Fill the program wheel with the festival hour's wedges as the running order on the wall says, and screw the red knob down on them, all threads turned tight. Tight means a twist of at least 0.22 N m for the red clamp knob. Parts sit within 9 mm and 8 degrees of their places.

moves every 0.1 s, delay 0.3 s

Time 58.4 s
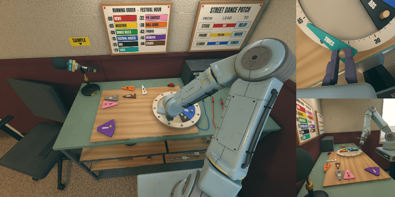C544 R538648364514592536592501461012e571535319

R513515503500509499500e505512512
R503513500
R499509500500500500500
R499505500
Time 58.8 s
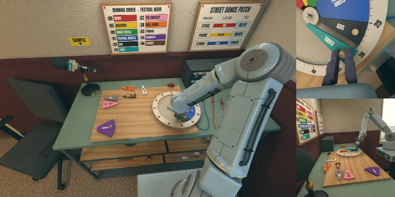C544 R550653367525592531578500437012e574540323

hold
hold
hold
R501501500
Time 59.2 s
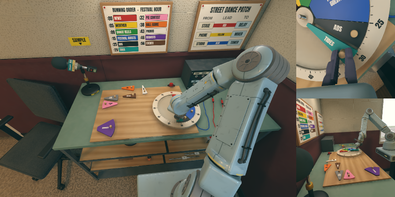C544 R550656367525592531578500437012e575541325

R501503499
R501505499
R500505499
R500505500
R501506500
R501505501
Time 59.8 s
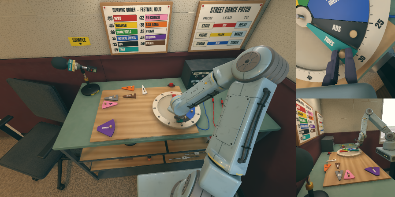C544 R550657367525592531578500437012e575543326

R501505500
hold
hold
R500501500499500500500
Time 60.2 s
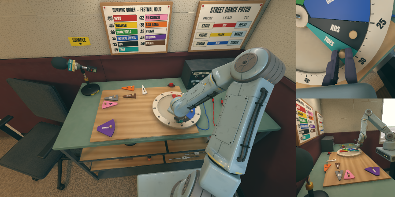C544 R550659367525592531578500437012e576544328

hold
hold
hold
R501501500500500500510
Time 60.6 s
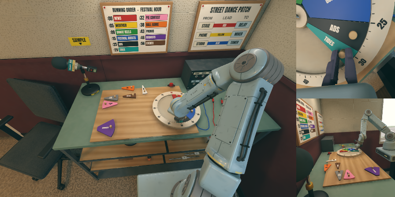C544 R551660367525592530578500437012e576545328

R501499499500500500509
R502492499
R501484499
R495481501500499500500e495486487
R485481504500497500507e491489492
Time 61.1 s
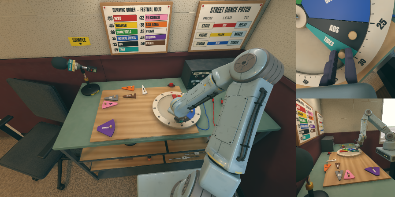C544 R551659366525592530578500437022e575543326

R467483510500494500500e481493501
R450486515500492500500e473498510
R440490519501490499500e469504516
R440493518501489499500e470508519
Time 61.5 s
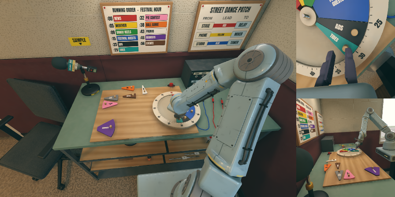C544 R547652367524592531580500440023e570538323

R439494518501489500500e470510521
R439496518500490500500e470513521
R437497519500490500500e468516522
R438498518501489500500e468518521
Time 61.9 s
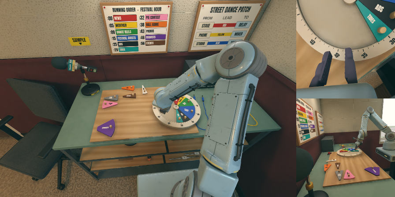C544 R518647376519591536589500454029e557541331

R440499518501489500500e468519519
R438500518501489500500e466522519
R438501519501490500500e465524518
R441501518501490500500e466525516
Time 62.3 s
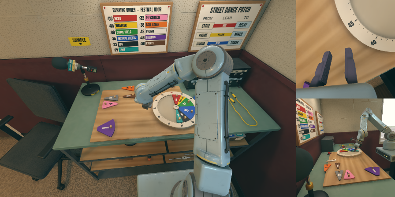C544 R494646384514591539594500467029e543549340

R439502519501489501500e464528515
R440503518501489501500e463529512
R440504518501490500500e461532510
R440506519501490500500e459536508
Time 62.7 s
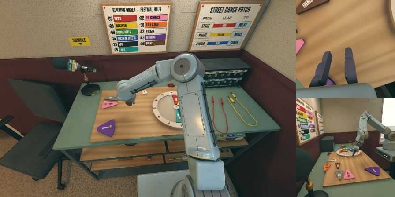C544 R467646392508591541598499483029e527560348

R439509519501489501500e457539505
R443511517502489501500e457540502
R456513514502492500500e464536499
R470515510501495500500
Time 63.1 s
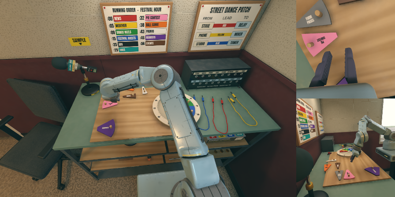C544 R441648400501591542600500498029e509576351

R485513506
R496510503501499501500
R501506501
hold
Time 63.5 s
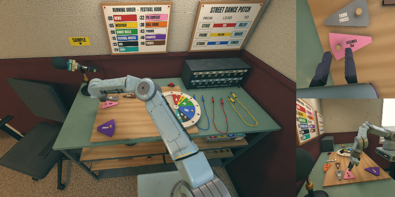C544 R423654405497590543600500508029e496588351

hold
hold
R499505501
R498510502
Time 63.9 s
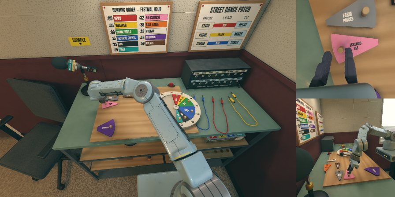C544 R423656405496590544600500509029e497589351

R497514502
R497513500
R497511499
R498507500500500500472
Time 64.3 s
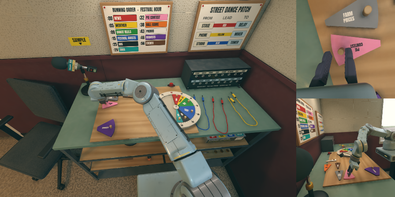C544 R422660406496590544600500509029e495592351

hold
hold
hold
hold
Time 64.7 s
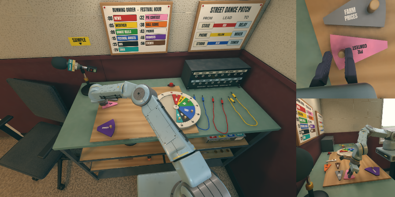C544 R421663406496590544600500509020e494594351

hold
R500499500
R500493500
R500485500
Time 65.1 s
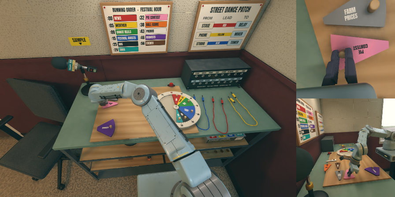C544 R421663406496590544600500509012e494594351

R503478499500499500500
R507475498500498500500
R522476494500494500500e530474507
R538480489500490500500e550467510
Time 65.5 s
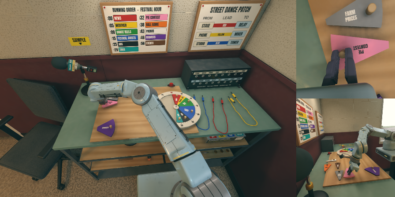C544 R422657406496590544600500510012e495590351

R551485487500488500500e561465509
R555490485499487500500e564469505
R557492484499486500500e566474502
R558494484500485500500e565480499
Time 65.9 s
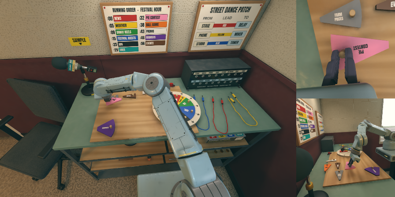C544 R436649402490589544597500522012e514577354

R558496483500485500500e566484496
R558497483499485500500e566488492
R559498483499485500500e567492489
R558498484500485500500e565496486
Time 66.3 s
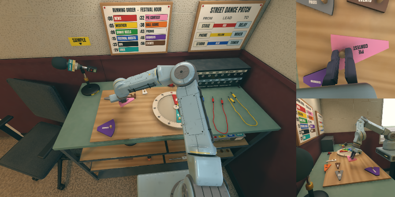C544 R461646394481590540590500543012e542568353

R559500483500485500500e566500482
R559501483500485500500e566504478
R559501483500485500500e565508475
R559502483500485500500e564512471
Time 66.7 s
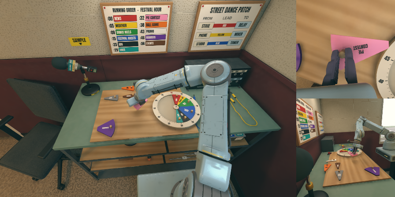C544 R486646387473590535578500562012e571565347

R558503484500485500500e561516468
R559505483499485500500e561521464
R559507483499485500500e557525462
R555510484500486500500e550528462
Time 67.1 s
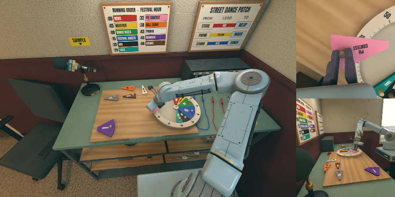C544 R512646379466590528563499578012e598570334

R542512488500490500500
R525513492500494500500
R509513497500497500500
R503512499
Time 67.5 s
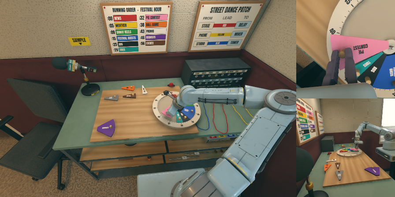C544 R534650373461590521546500589012e619580319

R500508501
R500505500
hold
R500500500
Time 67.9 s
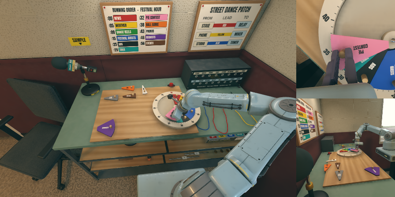C544 R536655372460590520544500590012e621584318

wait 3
R499502500
R498504500
R498505500499500500500
R500506500e500506503
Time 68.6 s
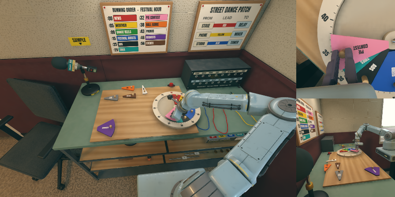C544 R536655372460590520544500590012e621585319

R501506500e502507501
R501505499e502506500
R501505499
R501505500
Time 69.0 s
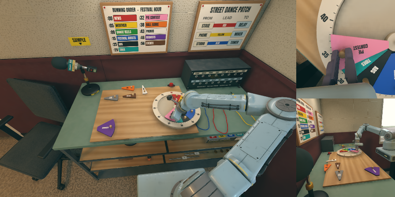C544 R536658372460590519544501590012e621587320

hold
hold
R500501500500500500510
R500499501500500500509
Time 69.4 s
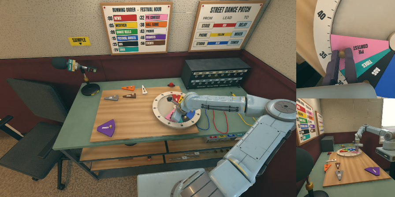C544 R536660372460590519544501590012e622588320

R500491502
R500483503
R496479506
R489480513501501501507e491490507
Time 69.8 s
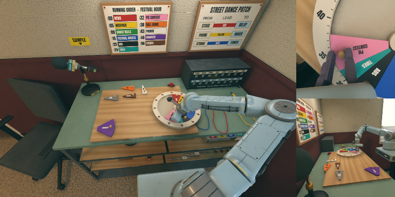C544 R536659372460590519544501590021e621587320

R476483528501501502500e482497522
R465486541501502503500e471500535
R457489548502503503500e464504541
R456492549502503503500e462508540
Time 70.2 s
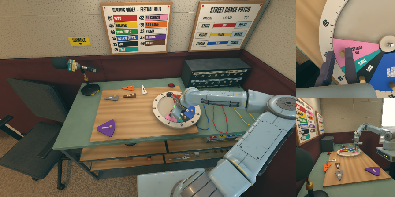C544 R533651376460589520545500589028e617583324

R457495549502502504500e460511538
R457497550502503504500e458513536
R456499550503503503500e456516534
R456501551503503503500e453518532
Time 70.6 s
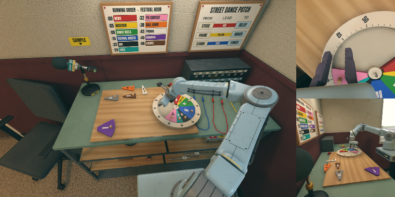C544 R515646397456587523548501588028e600586341

R456502551503503503500e451520529
R458503549502503503500
R458504548502503503500
R459506548503503503500
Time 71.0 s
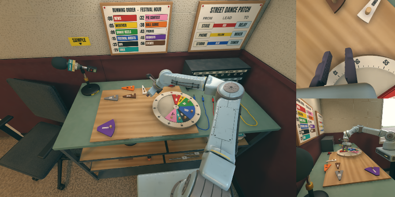C544 R496646419453584528551500586028e580593355

R464507542503502503500
R470508536502502503500
R473509533502502502500
R477512528502502501500
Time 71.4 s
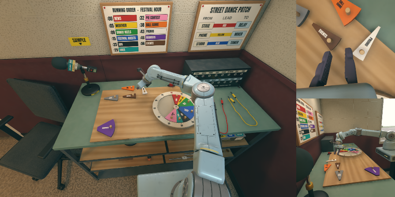C544 R478647439450581532554500584028e556603363

R481515522502502501500
R488516515
R495514507
R500509503501500500500
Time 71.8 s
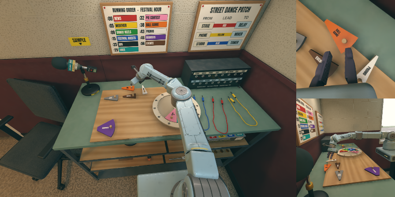C544 R467651452449579535556501583028e533612365

R501504501
hold
hold
hold
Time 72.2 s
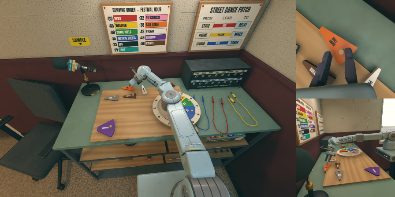C544 R464656455448578536557500582028e528615364

R498505500
R497510500
R496513499
R498513498
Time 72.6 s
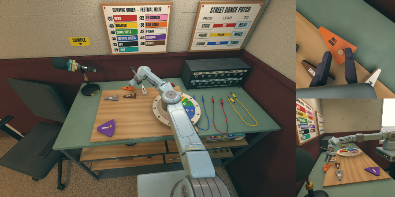C544 R464657455448578536557500582028e528615364

R499510498
R499507499500500500472
R499503499
hold
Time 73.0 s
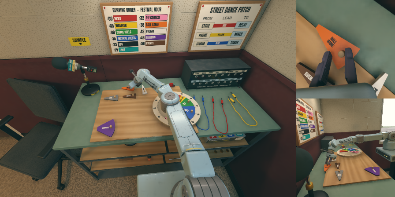C544 R463662454448578536557500582028e528618364

hold
hold
hold
R500499500
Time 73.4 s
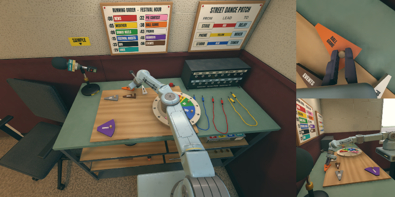C544 R463663454448578536557500582012e528619364

R500493500
R501485500
R502478498500502500500
R504474496500505500500
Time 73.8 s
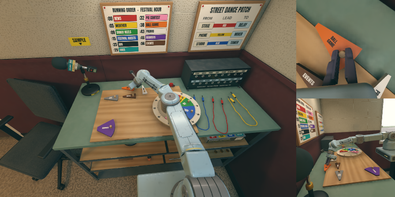C544 R463661454448578536557500582012e528618364

R508478491500510500500
R512486487500514500500
R514490485500515500500
R514491484500516500500
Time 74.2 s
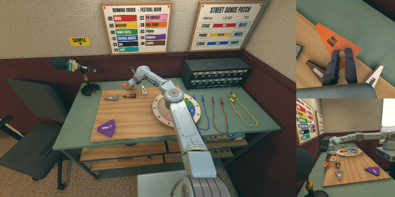C544 R465652452452578540564500577012e536609365

R515493481500519500500e510449490
R518494479500521500500e501442485
R519494478499521500500e490442481
R519496479499522500500e480447479
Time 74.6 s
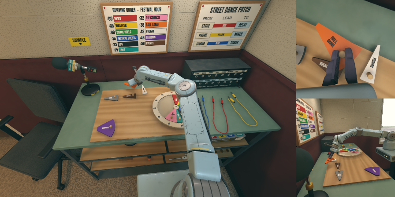C544 R471649445463578551581499559012e546591362

R519496478500523500500e472451477
R519497476500524500500e466455474
R522497474500526500500e466462474
R524496472500528500500
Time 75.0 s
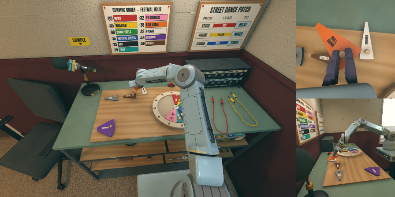C544 R481647434484578561597500526012e538568353

R526497470500530500500
R526499468499532500500
R526500466499533500500
R526500466499533499500
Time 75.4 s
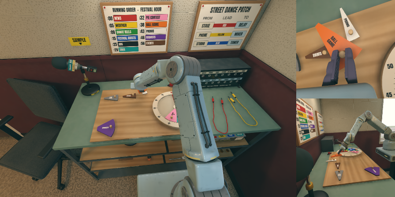C544 R491645423506578563599500490012e526553343

R525501467499532499500
R525502466499533500500
R525503467499532500500e490497494
R525503466499533499500e492498496
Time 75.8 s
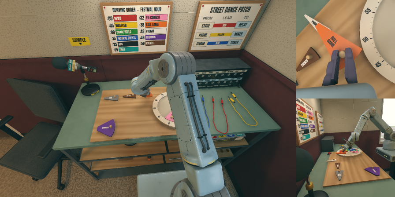C544 R503645409535578552583500444012e519548336

R524505466499532499500e494500498
R523506466499532500500e496501499
R524507466499533500500e497502501
R522509469499531500500e499503503
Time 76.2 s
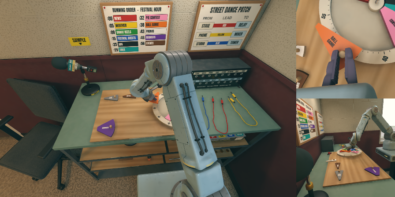C544 R514646395555578530547501412012e516546333

R517512475499525500500
R512514482498517500500
R506515490498510500500
R501514497
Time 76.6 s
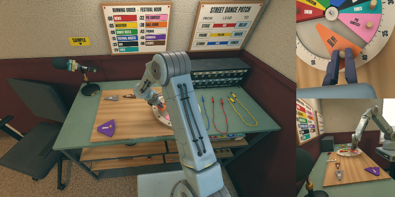C544 R524649381563578504504501400012e515547334

R499510500
R499505500
hold
hold
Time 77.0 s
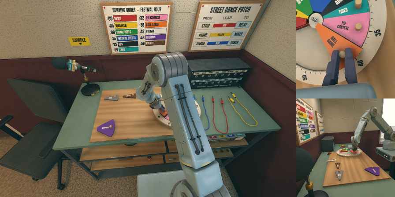C544 R526655379563578497496499400012e514550337

hold
R501502500
R503503501501500500500
R503504501
R501505500
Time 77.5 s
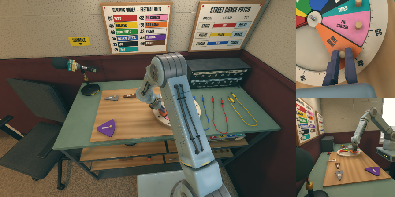C544 R526655379563578497496499400012e514550337

R500506499
R500506499
R501505499
R501504500
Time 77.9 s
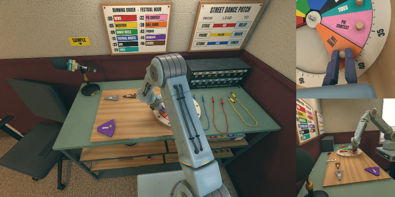C544 R527657379563578498496500400012e514551338

R500503500
hold
hold
R500501499500500500510
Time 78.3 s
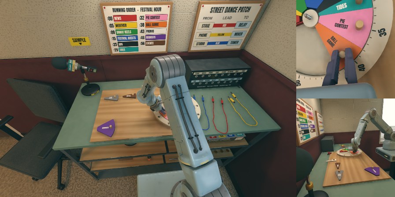C544 R527659379563578498496500400012e514553338

R500499499500500500509
R500491498
R499483499500499500500
R497479504500494501500
R494478512500488501507
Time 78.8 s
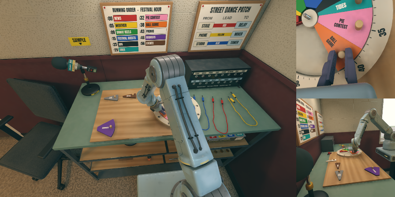C544 R527659378563578497496500400021e514551337

R490482521500479502500e510490494
R486487530499471503500
R485491533499468503500
R484493534499467503500
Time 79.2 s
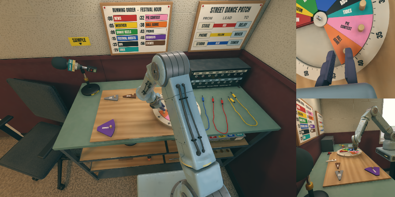C544 R525650382562579506509500400027e517546334

R485496533499467503500
R485498533499467503500
R483498534498466503500e523504509
R483499534498467502500e525507512
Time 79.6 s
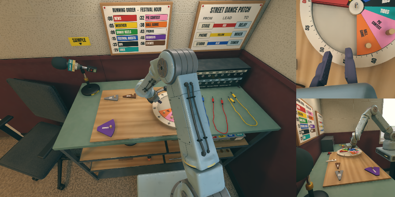C544 R518646396549581531553500415028e522544334

R484500535498467502500
R483501533497467502500
R484502532497468501500
R484503532497469501500
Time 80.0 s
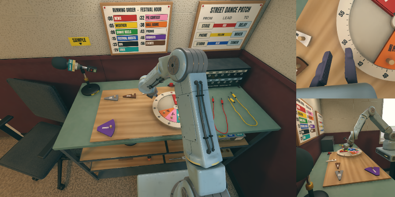C544 R511645410527584547587500452028e532547338

R484504531497470501500
R485505530497470501500
R484507530497470501500
R484509530497470500500
